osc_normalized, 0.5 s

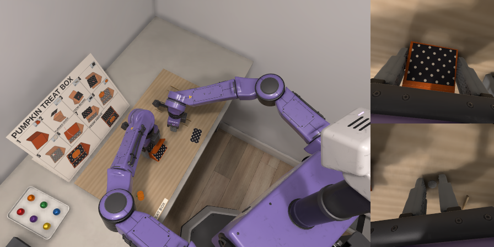R 571 -44 21, 0 0 -100, 63 -77 0, 24. L 545 97 31, -16 -7 -99, 39 -92 0, 79. Base. Camera 171 313 1074, 32 -34 -88, -61 -79 8

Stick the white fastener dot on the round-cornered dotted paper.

[0.000, 0.000, 0.000, 0.000, 0.000, 0.000, 0.62, 0.000, 0.000, 0.000, 0.000, 0.000, 0.000, -0.49, 0.000, 0.000, 0.000]
